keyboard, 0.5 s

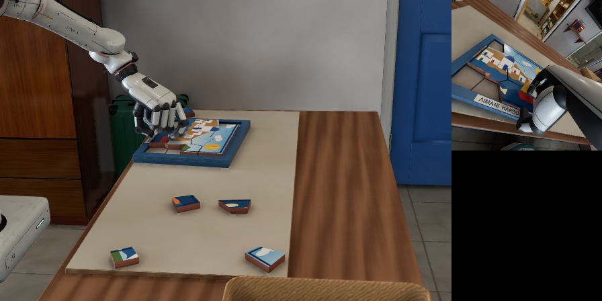R -199 655 1748, -1 100 -1, 94 1 -35, 26, tips 24 34 155, 24 98 157, 9 64 89, -14 61 80, -31 59 72. Base. Camera 697, -1 37 93, 100 3 0

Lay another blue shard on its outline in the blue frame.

> z5 thumb -1 -2 1 index -1 4 1 middle 0 -2 15 ring 1 -4 13 little 0 -2 9
